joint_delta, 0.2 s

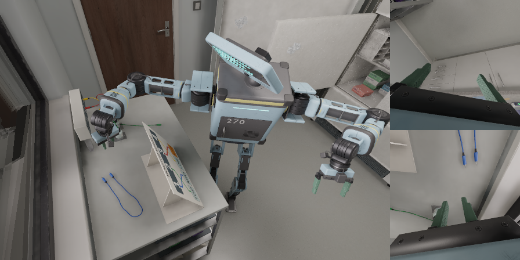R joints 94 100 -77 93 -98 98 -58, 275 -687 161, -13 -16 -98, 76 -65 1, 32. L joints 119 75 -96 127 -102 78 -126, 440 339 199, 42 -1 -91, 1 100 -1, 110. Torso joints 487. Base. Camera 939 -232 1031, -69 -3 -73, -9 100 5

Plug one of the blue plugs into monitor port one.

R470428481437489451516500 L500501500500500500500500 B500500500
